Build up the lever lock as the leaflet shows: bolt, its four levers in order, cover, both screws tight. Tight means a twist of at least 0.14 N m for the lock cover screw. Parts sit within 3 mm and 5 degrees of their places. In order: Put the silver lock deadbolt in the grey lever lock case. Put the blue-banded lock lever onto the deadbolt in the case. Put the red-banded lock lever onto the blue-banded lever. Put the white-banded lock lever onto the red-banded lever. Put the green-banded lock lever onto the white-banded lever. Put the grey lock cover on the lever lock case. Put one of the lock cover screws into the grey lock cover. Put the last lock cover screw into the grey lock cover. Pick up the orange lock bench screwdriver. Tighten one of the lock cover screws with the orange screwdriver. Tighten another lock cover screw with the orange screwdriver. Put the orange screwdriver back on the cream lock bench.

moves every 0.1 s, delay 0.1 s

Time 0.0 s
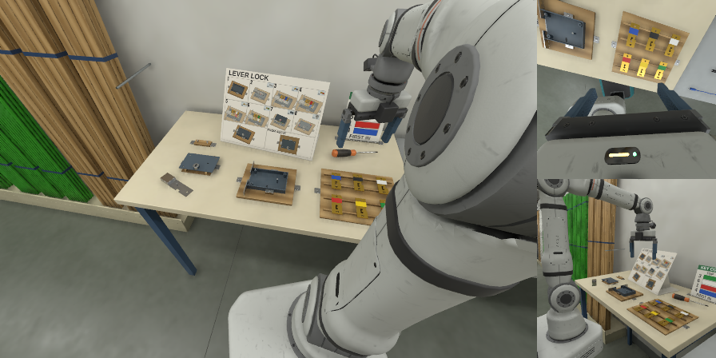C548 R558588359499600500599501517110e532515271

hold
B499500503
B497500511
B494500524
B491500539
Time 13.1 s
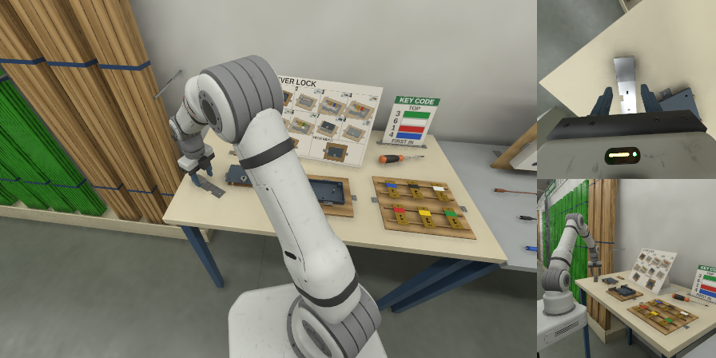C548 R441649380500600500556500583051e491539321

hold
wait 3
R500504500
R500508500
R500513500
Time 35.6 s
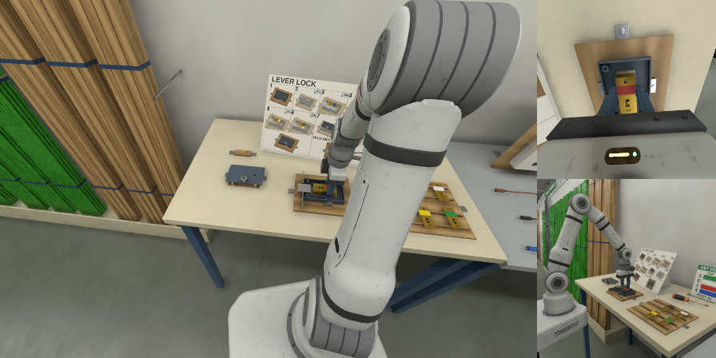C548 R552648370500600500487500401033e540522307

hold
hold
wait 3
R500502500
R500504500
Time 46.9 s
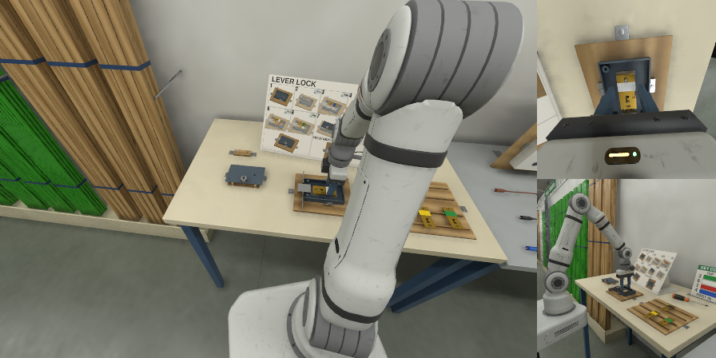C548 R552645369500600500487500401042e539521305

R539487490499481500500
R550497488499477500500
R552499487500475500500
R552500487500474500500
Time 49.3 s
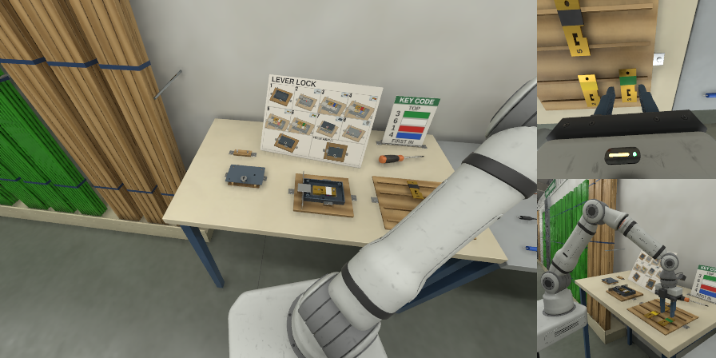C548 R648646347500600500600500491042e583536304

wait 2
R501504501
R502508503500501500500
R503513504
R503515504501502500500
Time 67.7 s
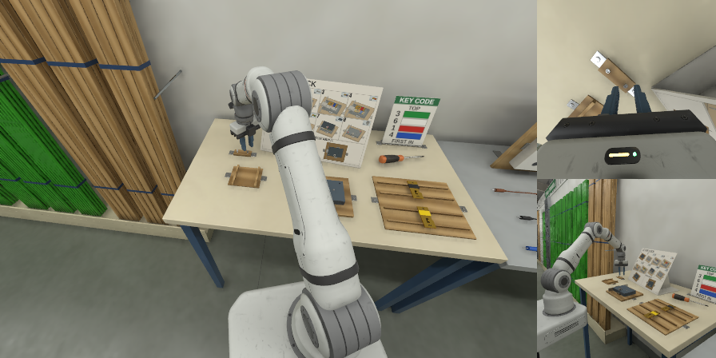C548 R477649424500600500575500567026e506552344

R499510500
R500508499
R500504499
hold
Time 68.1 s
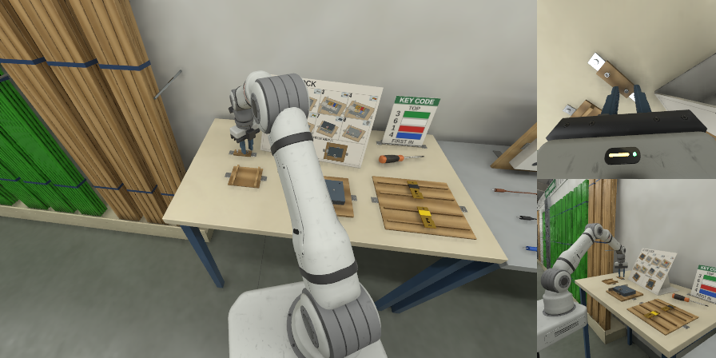C548 R477653424500600500575500567026e505554345

hold
R500500500500500500474
hold
hold
hold
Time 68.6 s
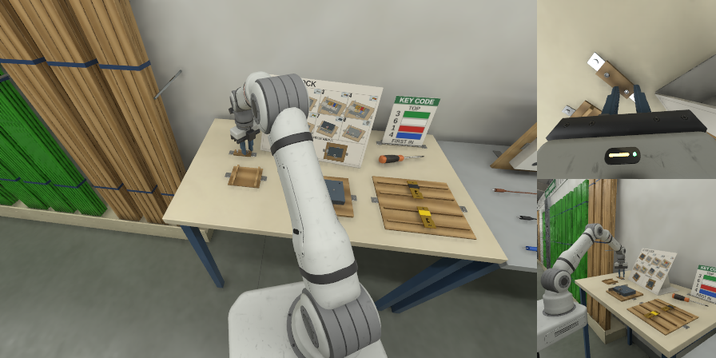C548 R477654424500600500575500567021e505554346

hold
hold
R500496500
R500490500
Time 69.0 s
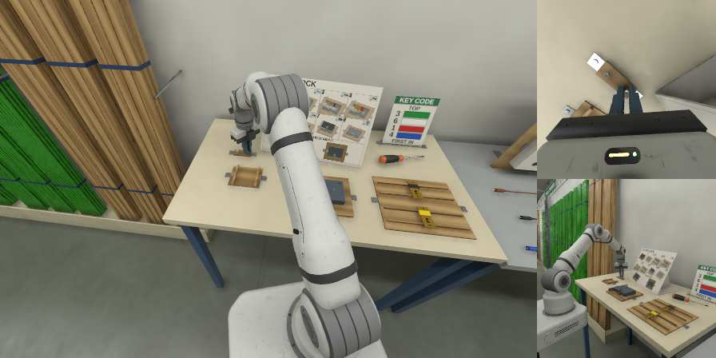C548 R477654424500600500575500567008e505554346

R501479499
R502467498500499500500
R509465490500496500500
R522475476500492500500
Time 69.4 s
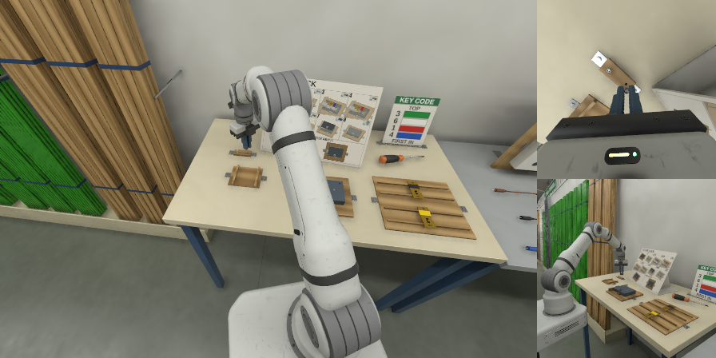C548 R477646424500600500574500567008e506551343

R532487465500489500500
R537494460499487500500
R537498458499486500500
R538500458499486500500
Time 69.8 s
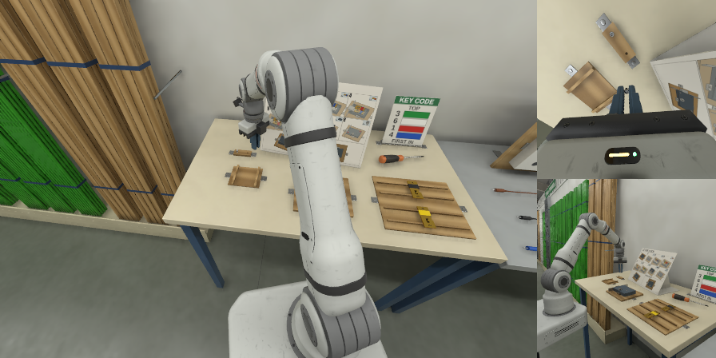C548 R489638412500600501564500577008e513538332

R538500458500486499500
R537500459500486499500
R537500459499487499500
R538499459499487500500
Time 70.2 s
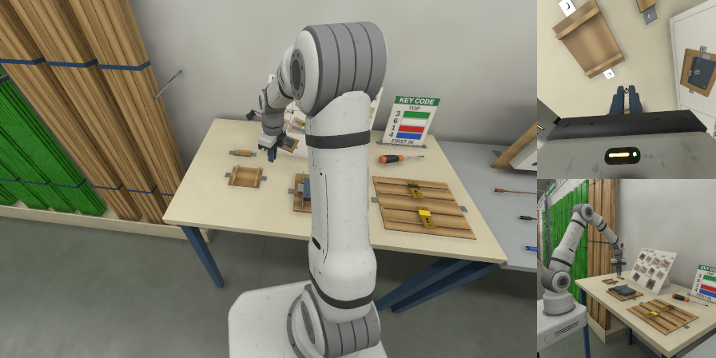C548 R505639394500600501547499588008e522528319

R538499459499486500500
R537499459500486499500
R536500460500487499500
R535500462499487499500
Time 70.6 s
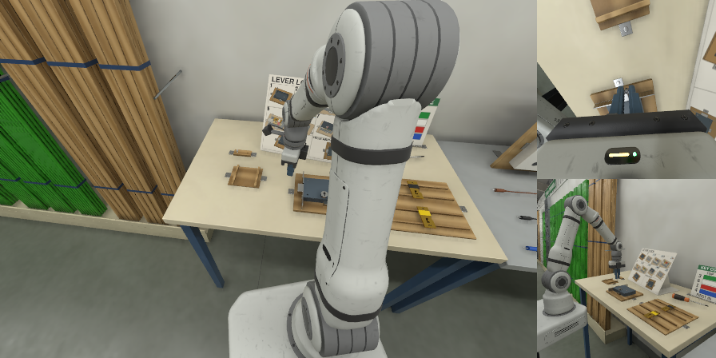C548 R520639377500600501528500596008e529521305

R529504469499490500500
R518510480499493500500
R509512490
R503510497500499499500
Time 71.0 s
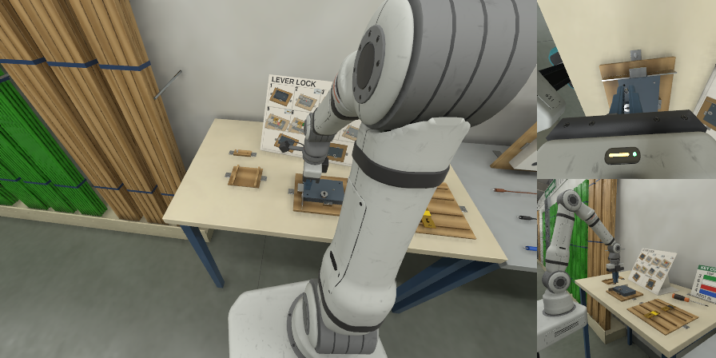C548 R532640365499600500514500599008e532518297

R501505499
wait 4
R500500500
hold
hold
R499504500
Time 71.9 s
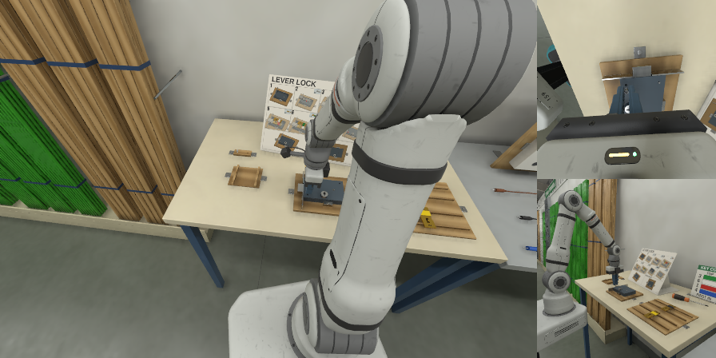C548 R533643364500600500513500599008e533518298

R499507500
R499508500
R500507499
R500507499
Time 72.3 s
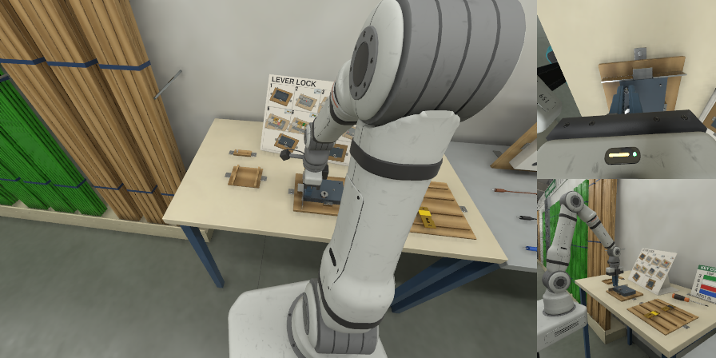C548 R533646364500600500513500599008e533519300

R500506500
hold
R500501500
hold
hold
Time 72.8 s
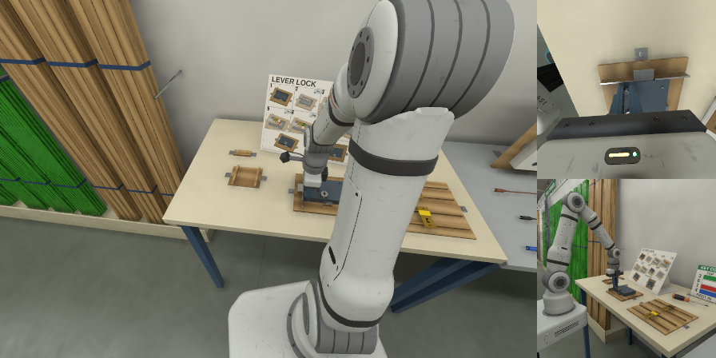C548 R533648364500600500513500599008e533520302

R500500499500500500510
hold
hold
R500500500
R500497501
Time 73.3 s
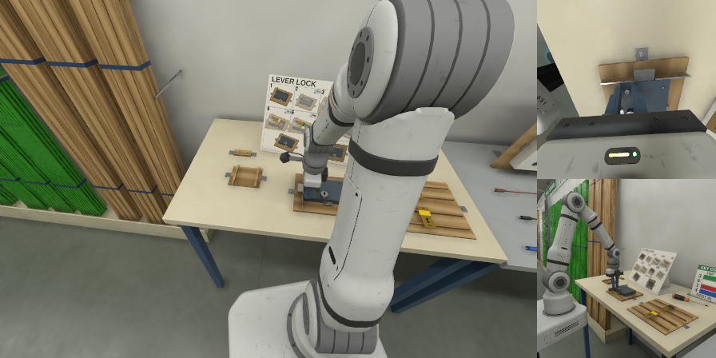C548 R533648363500600500513500599018e533520301

R500491500
R497482502
R493474506500502500500
R484477516500505500508
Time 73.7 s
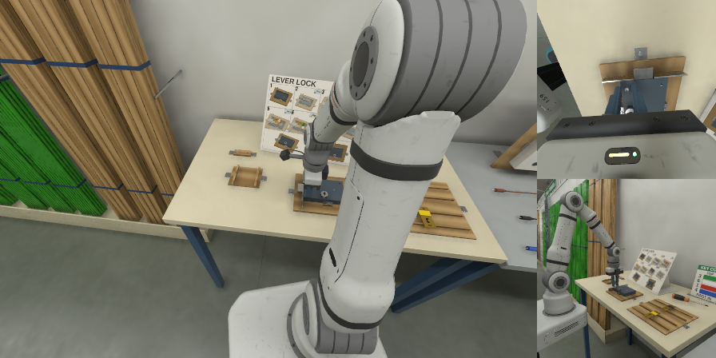C548 R532644364500600500513500599018e532519299

R472488527500509500500
R463498535500511500500
R460501537500511501500
R461500537500512501500
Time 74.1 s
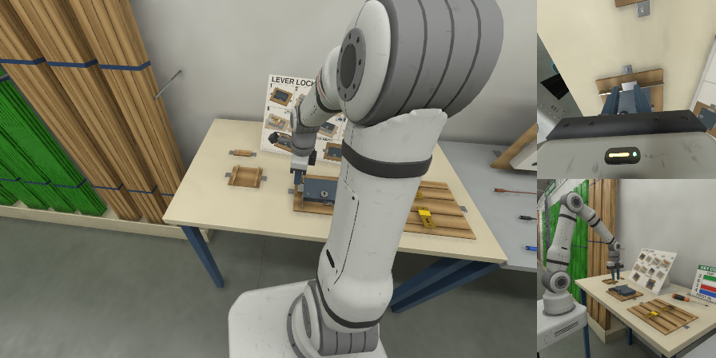C548 R522638373501600500524500597026e529520302

R461499537500512501500
R460500538500512500500
R461500537501512500500
R461500537501512501500
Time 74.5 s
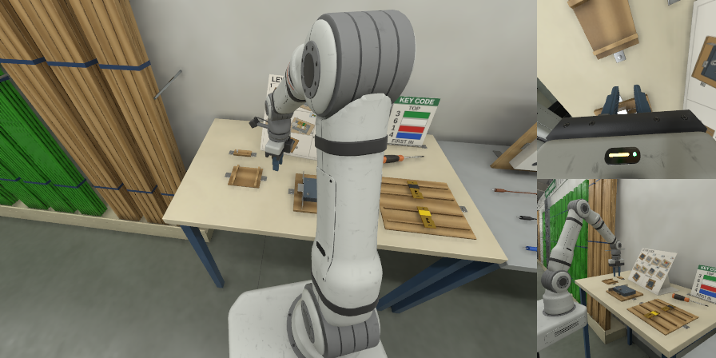C548 R505638389500600499540500592026e522526315

R461500536501511501500
R461500537500511501500
R461500537500512500500
R461500537501512500500
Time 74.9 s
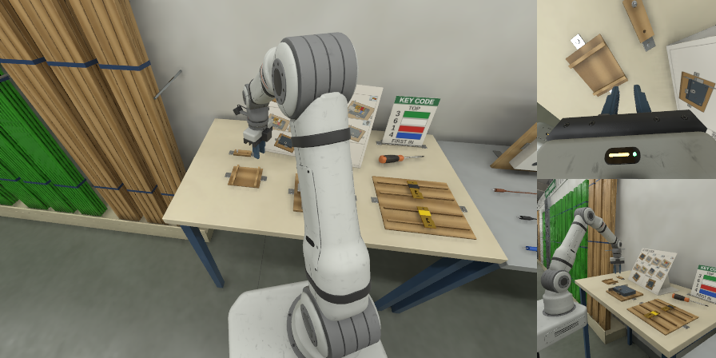C548 R489638404500600500555500584026e514534327

R461500536501512501500
R463504535501511501500
R467511532500510500500
R475518523500507500500
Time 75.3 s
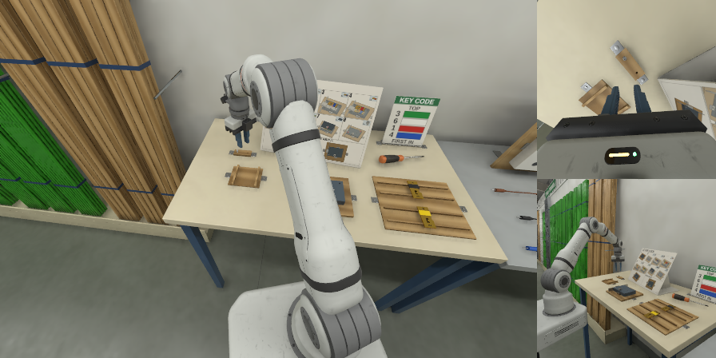C548 R475638417500600500567500574026e505547339

R487521512501504501500
R496517504
R500510500
R500505500500500500500
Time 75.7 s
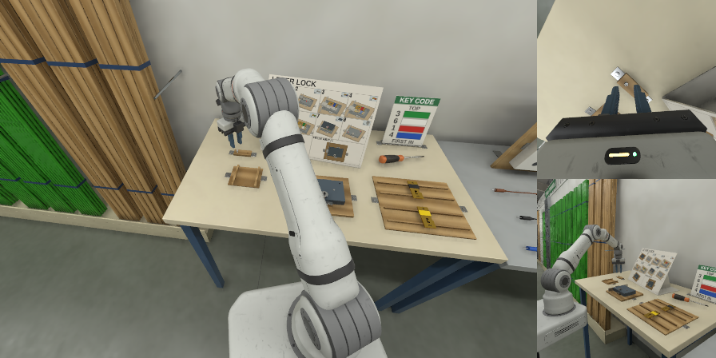C548 R466646426500600500574500568026e500556345

hold
hold
hold
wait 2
R500503499
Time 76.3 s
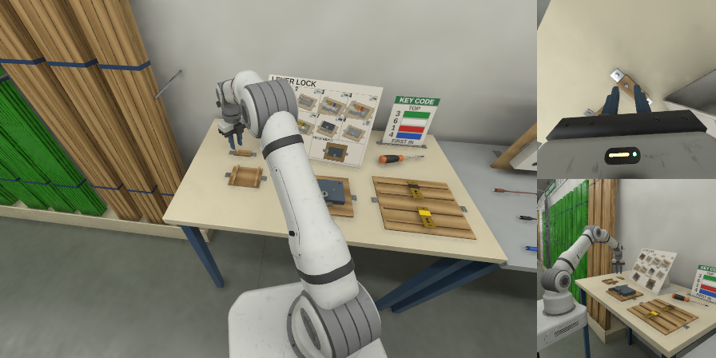C548 R466647426500600500574500568026e500556346

R500507499
R500511499
R501511500
R501510500
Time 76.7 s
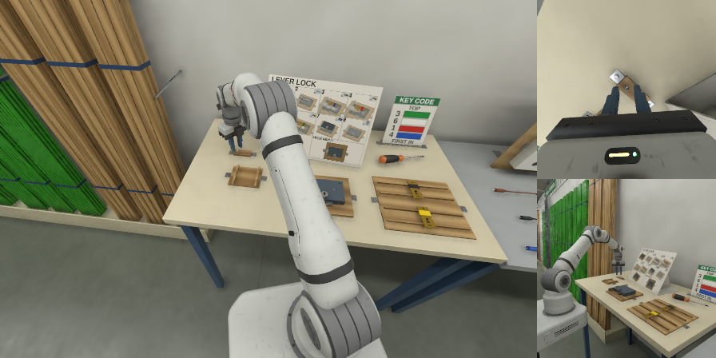C548 R466651425500600500574500568026e500557346

R500508500
hold
hold
R500499499500500500474
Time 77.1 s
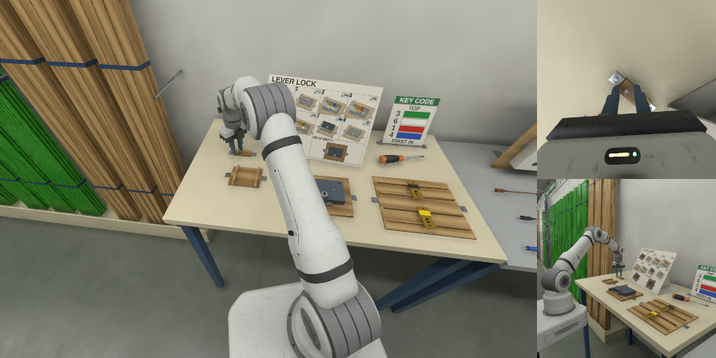C548 R466653425500600500574500568026e500559347

hold
R500500500
hold
hold
hold
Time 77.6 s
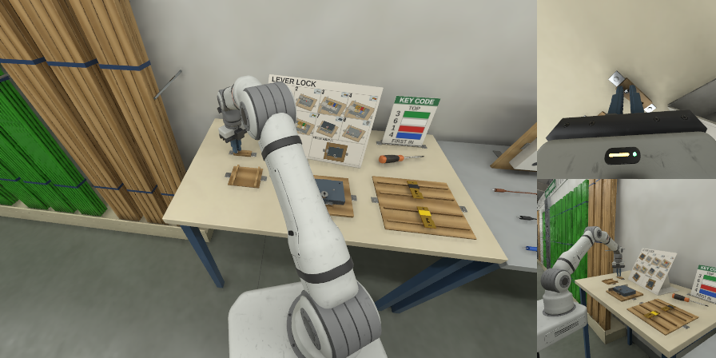C548 R466653425500600500574500568009e500558347

R500499500
R500493500
R501485499
R502472499
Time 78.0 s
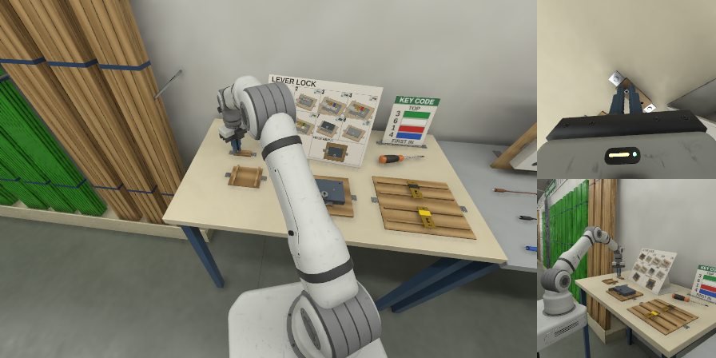C548 R466653425500600500574500568008e500558347

R506464497500501500500
R521469489500506500500
R538482480500510500500
R549492475500512500500
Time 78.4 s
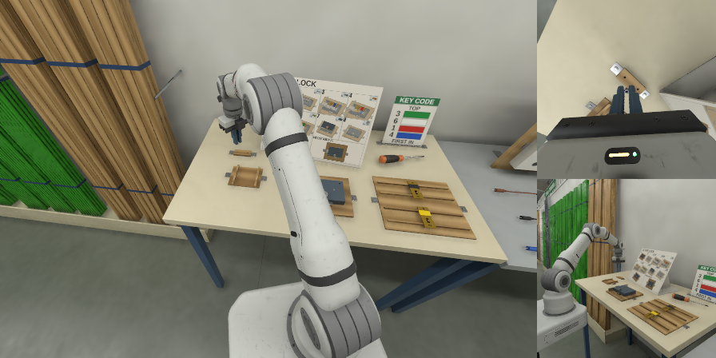C548 R470640424500600500576500565008e503551342

R551497473500513500500
R550500473499513500500
R550500473499513500500
R550500474499513499500
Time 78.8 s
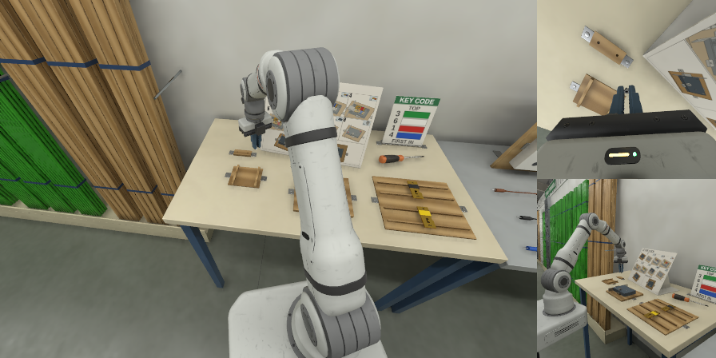C548 R488639414500600501585500552008e514539333

R550499474500513499500
R550499474500513500500
R551499473500513500500
R551500473499513500500
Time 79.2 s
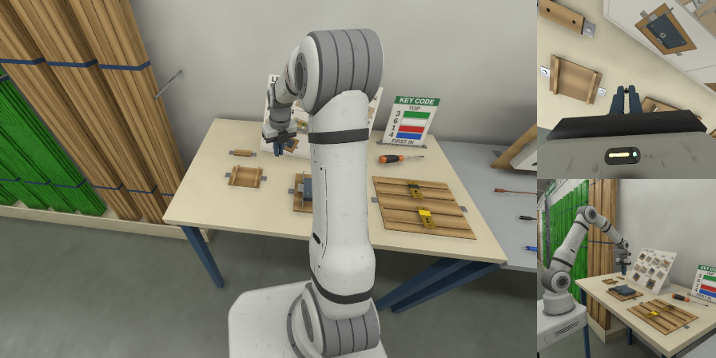C548 R511639402500600501594500533008e524531324

R550500474499513499500
R550500474500513499500
R551500474500513499500
R551499473500513500500
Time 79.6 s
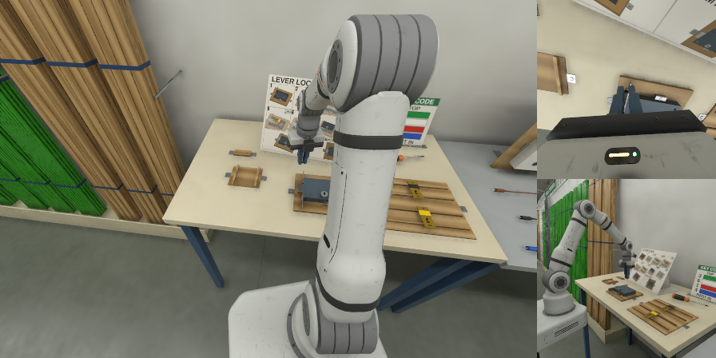C548 R532639392500600500599500514008e533526316

R550500474500513500500
R548500475500512499500
R544501477499511499500
R532506484499508500500
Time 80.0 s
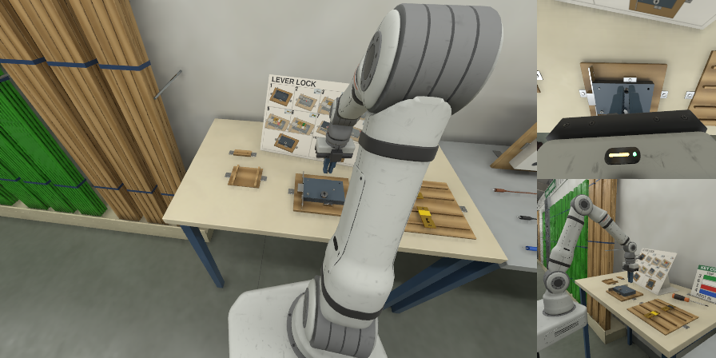C548 R553639381500600501600500496008e540523309

R519512490500505500500
R508512496500503499500
R503508499
hold
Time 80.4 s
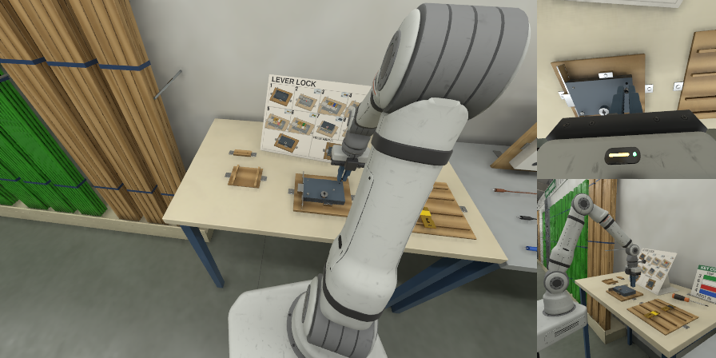C548 R563642376500600500599500487008e543523308

hold
hold
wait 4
R500503501
R499507502
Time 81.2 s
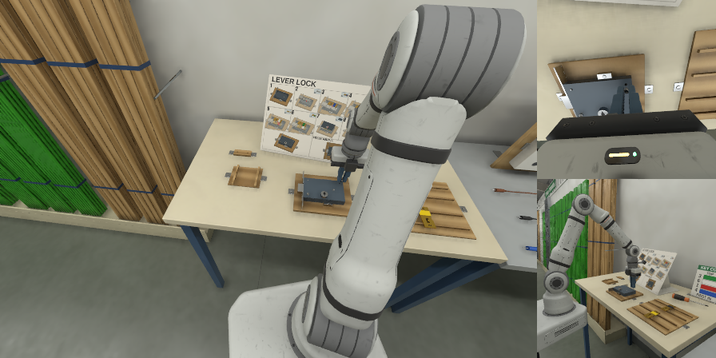C548 R563643376500600500599500487008e544523309

R499508502
R499507501
R500506500
R500506500
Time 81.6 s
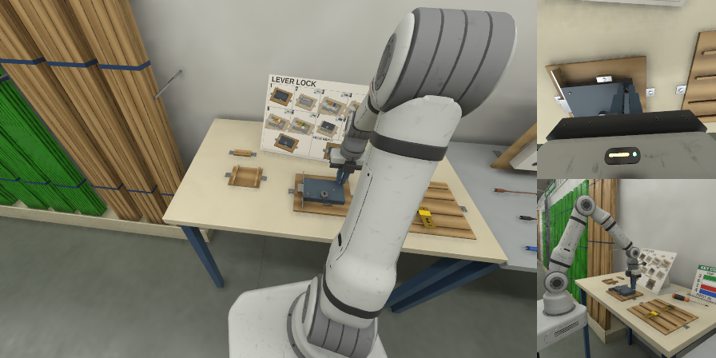C548 R563646377500600500599500487008e544524311

hold
hold
hold
R499500500500500501510
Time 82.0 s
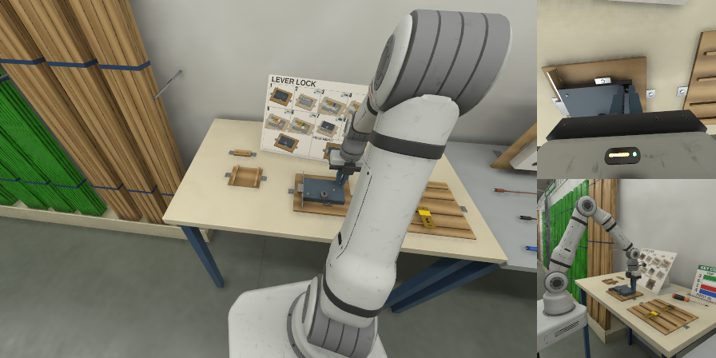C548 R563648377500600500599500487008e544524312

hold
hold
hold
R500499500
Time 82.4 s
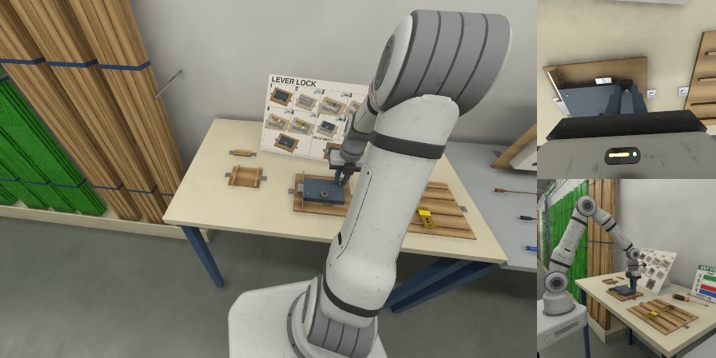C548 R563648377500600500599500487018e544525312

R500494500
R501487500
R506478502500503500500
R513474505499507500528
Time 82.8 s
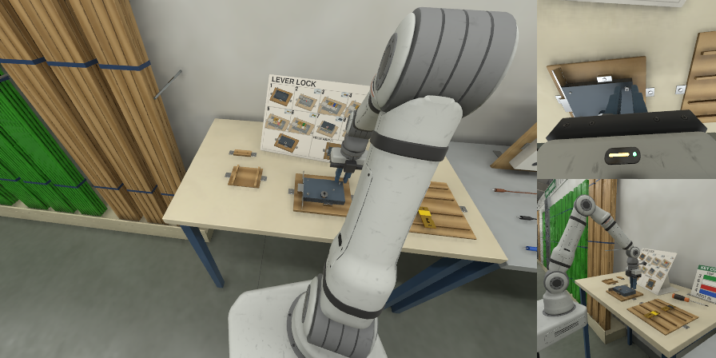C548 R563644377500600500599500486018e544524311

R527482512499516501500
R540493519499524501500
R548500523498528502500
R550501524498529502500
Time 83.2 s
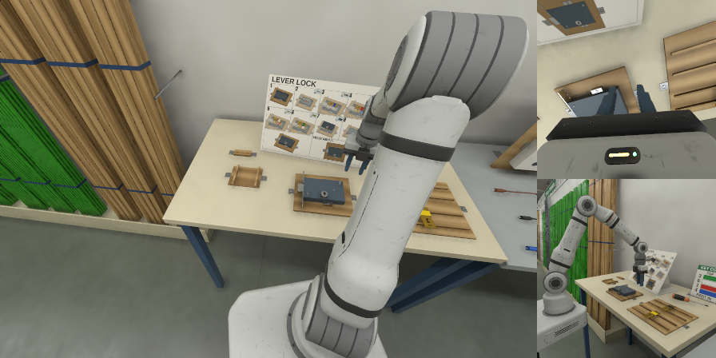C548 R576638383498600499592501461041e548525311

R549500525498529501500
R548500527499529501500
R546500529499529501500
R545500530499529501500
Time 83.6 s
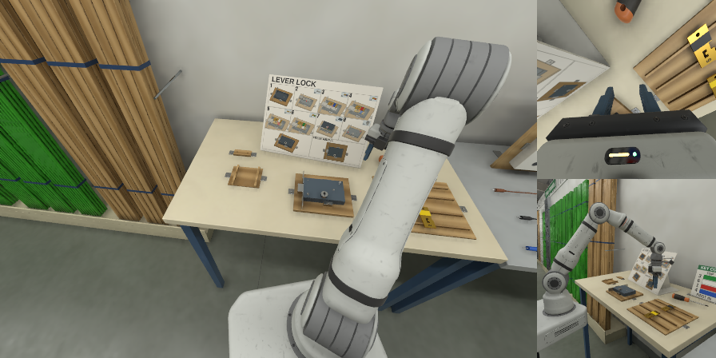C548 R596638394495600498568502427046e559533322

R544500532499529501500
R543501532499528501500
R539504529499526501500
R533507525499522501500
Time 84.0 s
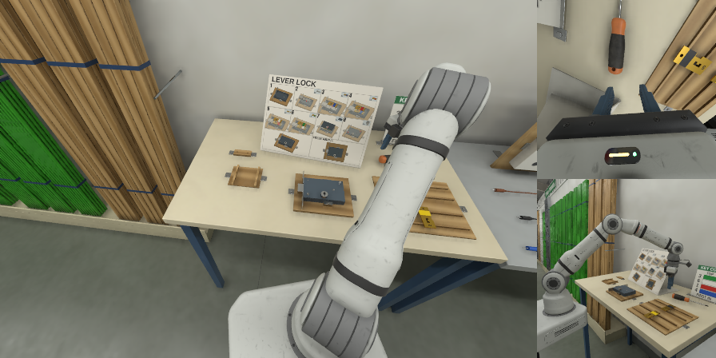C548 R614638407492600498533501405046e571547333

R522512516500514501500
R511517508500507500500
R503514503
R500508501
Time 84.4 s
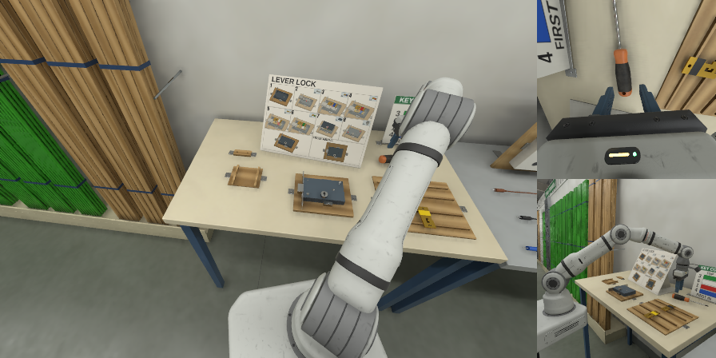C548 R622644413490599498515500401046e579559340

R500503500501500500500
hold
hold
hold
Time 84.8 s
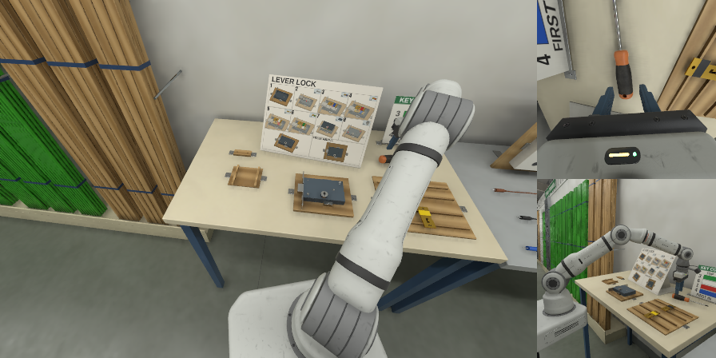C548 R622645414490599499515500401046e579560340

hold
R498503500500500501500
R496507500499500502500
R493513501499499504500
R491517501499498506500
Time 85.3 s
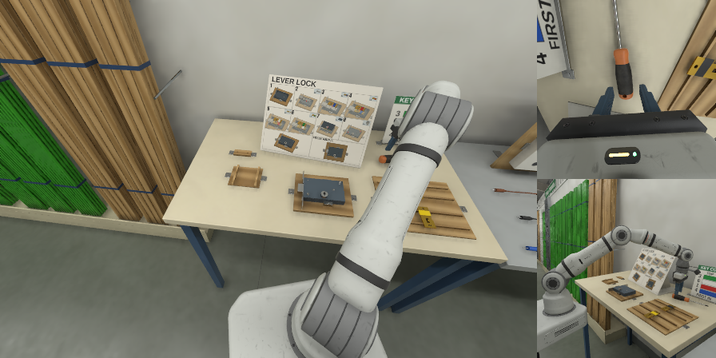C548 R621646414489599498515500401046e579560340

R492518501
R494516500500499503500
R496512500
R498509499500500500460
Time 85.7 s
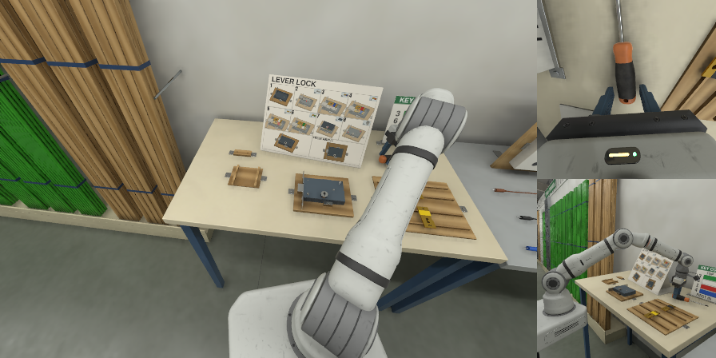C548 R618654414482598497517500401046e580564342

R499505500500500500460
R499501500500500500460
R500500500500500500466
hold
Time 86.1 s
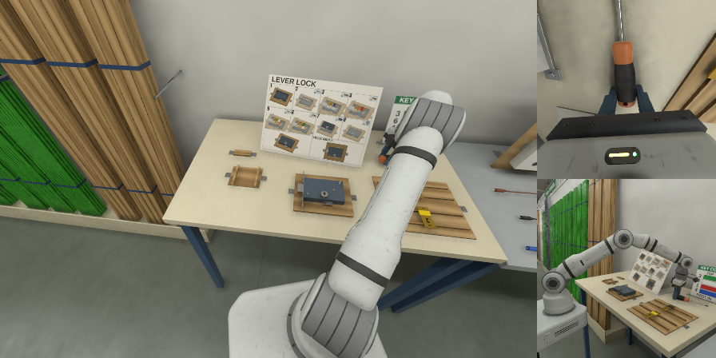C548 R617656414482598497517500401033e580565343

hold
R500499500
R500494500
R499486499500501501500
R494474497500503505500
R489465495499505510500
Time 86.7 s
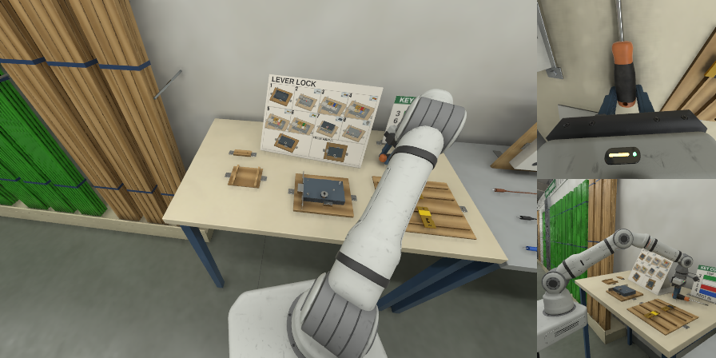C548 R617654414482598497516500401032e580564342

R482456493499508517500
R476451490498511523500
R472446488499513528500
R469445488501515532500
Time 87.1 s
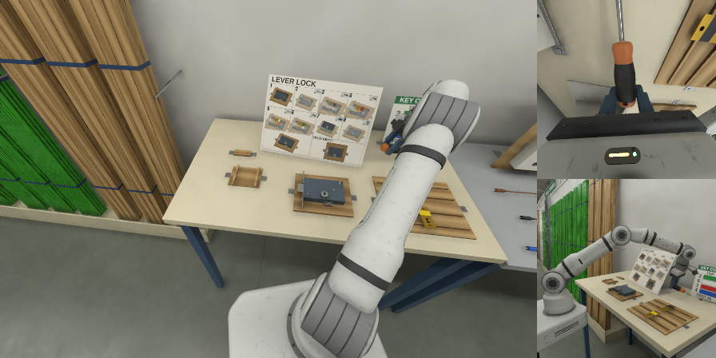C549 R612639412465594498508501400032e581560338

R468447489503516533500
R467452489504516534500
R467458489506515534500
R469465489508516533500
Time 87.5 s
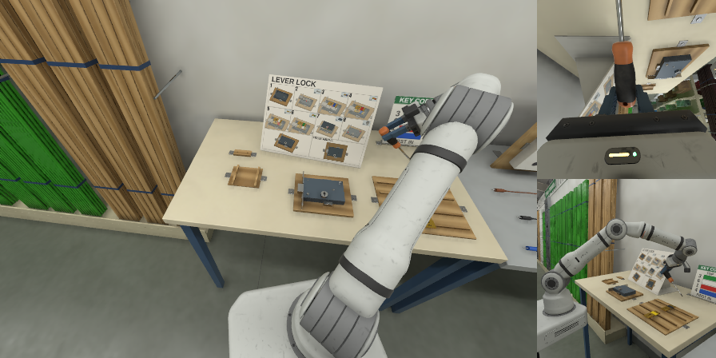C548 R597615407425565514483501402032e583552330

R471473490511516532500
R472481490512516532500
R475494490513515530500
R478505490513514527500
